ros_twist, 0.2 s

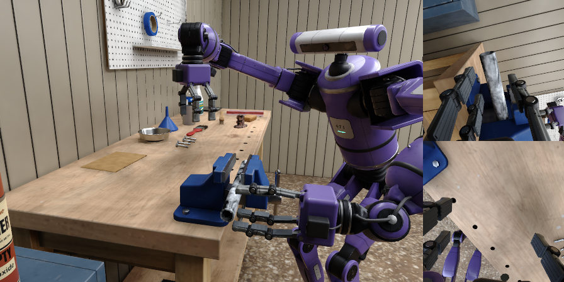R 658 -119 1060, 0 0 -100, 0 -100 0, 128. L 754 286 956, 71 -71 0, 0 0 100, 52. Camera 1099 724 1229, -50 -83 -25, -86 52 1

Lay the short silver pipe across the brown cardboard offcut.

right_twist: {linear: {x: 0.000, y: -0.001, z: 0.000}, angular: {x: 0.00, y: 0.00, z: 0.00}}
right_gripper: {position: 0.128}
left_twist: {linear: {x: 0.054, y: -0.053, z: 0.000}, angular: {x: 0.00, y: 0.00, z: -0.02}}
left_gripper: {position: 0.045}
